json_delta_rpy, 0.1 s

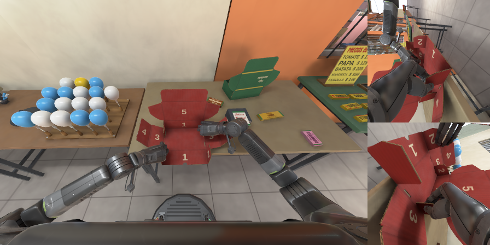R 480 -120 43, 55 1 -84, -2 100 0, 0, tips 15 41 123, 19 53 126, 4 53 124, -12 53 121, -29 52 109. L 355 116 58, 71 0 -70, 0 100 0, 0, tips 15 -40 124, 19 -52 125, 5 -52 125, -13 -50 122, -28 -50 109. Base. Head 0 50. Camera 75 0 633, 63 0 -78, 0 -100 0

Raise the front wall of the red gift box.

{"left": {"position": {"x": 4.1, "y": -0.7, "z": 0.9}, "rotation": {"roll": -0.1, "pitch": 4.1, "yaw": -0.1}}}
